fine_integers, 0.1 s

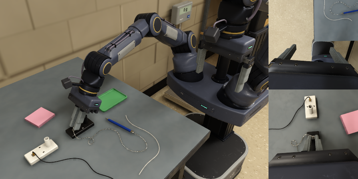R 767 -66 32, 53 4 -85, 10 -99 2, 11. L 472 244 255, 0 0 -100, 0 -100 0, 110. Camera 971 499 585, -52 -63 -58, -77 64 -1
76687,-6563,3215,-30045,-1575,-8651,1148,47232,24438,25454,31408,-3,-25,11000

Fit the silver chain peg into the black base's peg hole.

77059,-6493,3519,-30039,-1568,-8655,1148,47239,24435,25453,31413,-3,-9,11000
